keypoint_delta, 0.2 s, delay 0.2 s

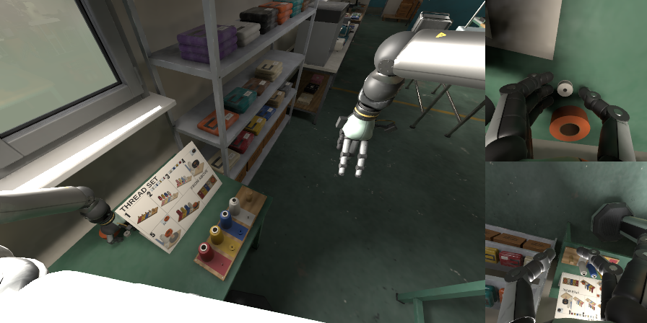R 336 427 425, 1 100 3, -16 3 -99, 34, tips 0 -27 145, 23 103 129, 0 25 147, -23 102 130. L -536 827 296, 0 100 -1, -34 -1 -94, 40, tips 0 30 145, 23 -28 146, 0 -28 147, -23 -28 147. Base. Camera 1649, 0 75 66, 100 0 0

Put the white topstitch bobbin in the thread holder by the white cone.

R500500500501500504500500495t500500500i500500500m500500500r500501499 L500507500498501496501501504t500500500i500501500r500500500 B500500500
